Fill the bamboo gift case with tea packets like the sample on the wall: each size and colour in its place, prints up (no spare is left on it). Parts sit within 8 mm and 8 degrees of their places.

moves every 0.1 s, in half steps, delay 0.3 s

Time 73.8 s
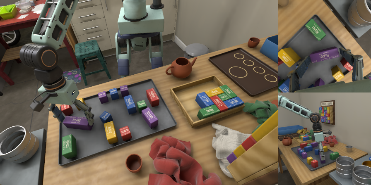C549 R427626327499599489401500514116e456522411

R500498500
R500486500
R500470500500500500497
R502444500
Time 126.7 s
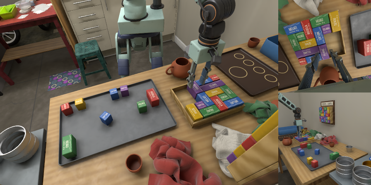C549 R550615362500600500405500468044e511499425

R399494483
R400500485
R398504485500502502500
R408506484
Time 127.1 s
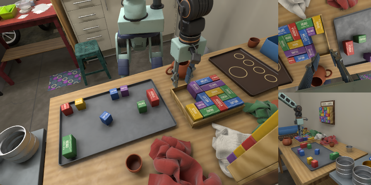C549 R531611359500600500405500468044e502494427

R420510487
R443514490
R465516494
R486512498
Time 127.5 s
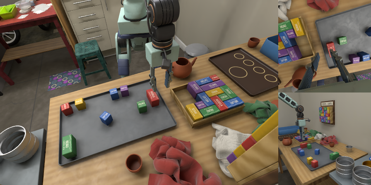C549 R510612356500600500405500469044e493493427

R496506500
hold
hold
hold
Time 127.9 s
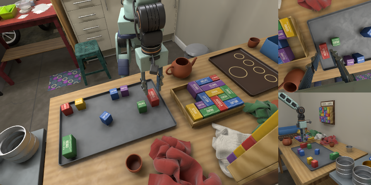C549 R504615355500600500405500469044e489494425

R500508500
R502516500
R502526500
R502532502498500500500
R500528502
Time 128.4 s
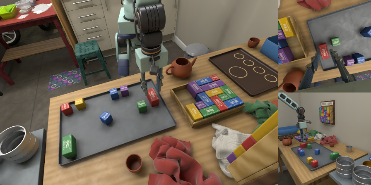C549 R504616355500600500405500469044e489495425

R500520500
R500512500
hold
hold
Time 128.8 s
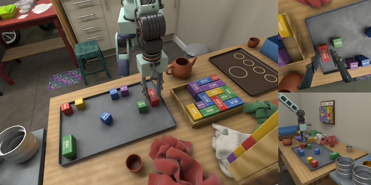C549 R504622355500600499405499469044e490497423

hold
R500500500500500500487
hold
hold
hold
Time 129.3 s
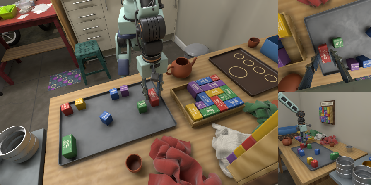C549 R504623355500600499405499469044e490497422

R500492500
R500480500
R500460500500500498496
R500440500
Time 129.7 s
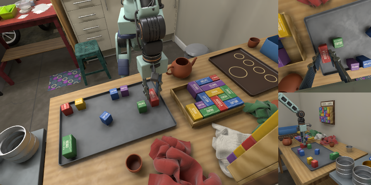C549 R504623355500600499405499469034e490497422

R504434500500506500500
R514446496502516500500
R523462493502524500500
R527474493500530500500
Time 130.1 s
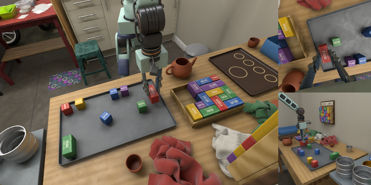C549 R504615355500600499405500469034e489494426

R529482493500536500500
R529488493500536500500
R529492493500534500500
R529492493500534500500
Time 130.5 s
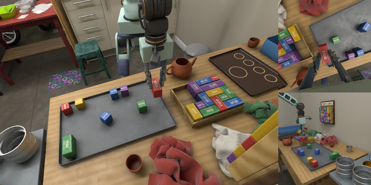C549 R508606354500600499401500485034e492491429

R529494493500536500500
R531498492500536500500
R529500493500534500500
R529498493500534500500
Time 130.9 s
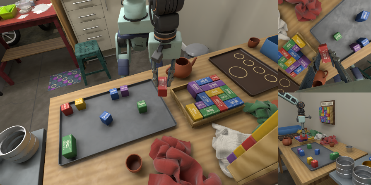C549 R515603353500600499401500512034e497492429

R529498493500536498500
R529500493500536500500
R530502495500534500500
R531502492500534500500
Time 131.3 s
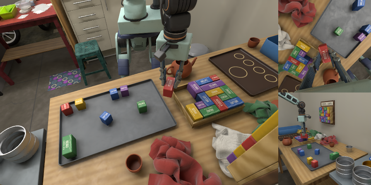C549 R521603351500600500408500538034e502494427

R529500493500534500500
R529502493498536500500
R531504492498536500500
R529504493500536500500
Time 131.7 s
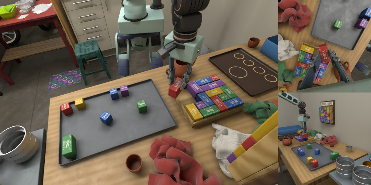C549 R528603349500600500421500562034e507496426

R529506493500536498500
R529508493500534498500
R527512493500532500500
R525516493500528500500
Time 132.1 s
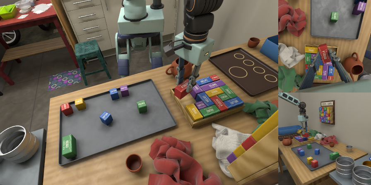C549 R534604348499600500441500581034e512499426

R518518496500520500500
R510516499500512500500
R504512500
R502508500
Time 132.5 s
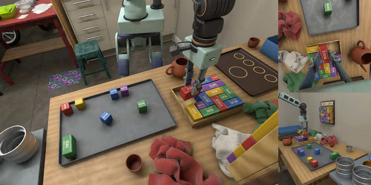C549 R540606346500600500463500593034e517503424

hold
hold
hold
hold
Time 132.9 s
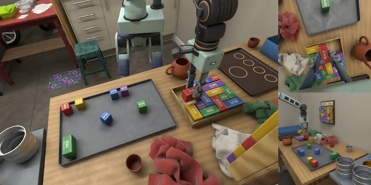C549 R542609346500600500468500595034e518505423

R498508500500502500500
R498516502
R500522502
R502522500
R502528498
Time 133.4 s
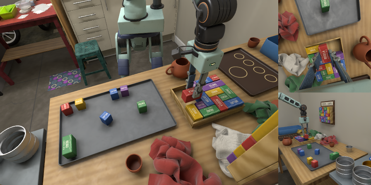C549 R541610346500600500468500595034e518505423

R502530496
R502526496
R502518496
R500512498
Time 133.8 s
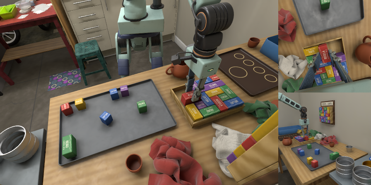C549 R542616346500600500468500595034e519507422

R500506500
hold
hold
R500500500
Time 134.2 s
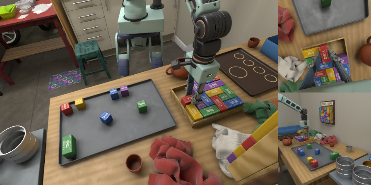C549 R542620345500600500468500595034e520509420

hold
R500500500500502500510
hold
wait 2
R500498500
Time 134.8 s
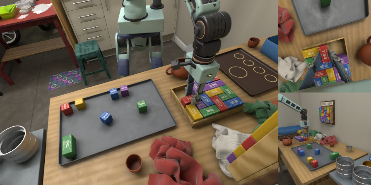C549 R542620345500600500469500595039e520509420

R500488500
R496476500
R478468504e479476508
R455466509
